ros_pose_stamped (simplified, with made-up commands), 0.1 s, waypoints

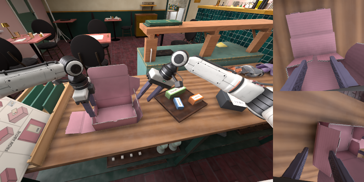R 519 -138 121, 11 50 -86, 0 87 50, 55. L 531 139 79, 2 -1 -100, 100 0 2, 62. Base. Head -12 42. Camera 149 -18 517, 73 -15 -67, -21 -98 0
right_pose: {position: {x: 0.5188, y: -0.1384, z: 0.1210}, orientation: {x: 0.014, y: 0.965, z: 0.258, w: 0.053}}
right_gripper: {position: 0.0547}
left_pose: {position: {x: 0.5314, y: 0.1387, z: 0.0794}, orientation: {x: 0.708, y: 0.706, z: 0.004, w: 0.010}}
left_gripper: {position: 0.0616}
base: {forward: 0.0000, left: 0.0000, turn_left: 0.000}
head: {pan: -0.211, tilt: 0.734}

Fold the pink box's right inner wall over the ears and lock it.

right_pose: {position: {x: 0.5205, y: -0.1377, z: 0.1205}, orientation: {x: 0.013, y: 0.965, z: 0.256, w: 0.050}}
right_gripper: {position: 0.0777}
left_pose: {position: {x: 0.5281, y: 0.1415, z: 0.0614}, orientation: {x: 0.708, y: 0.706, z: 0.000, w: 0.001}}
left_gripper: {position: 0.0625}
base: {forward: 0.0008, left: 0.0000, turn_left: 0.000}
head: {pan: -0.208, tilt: 0.730}
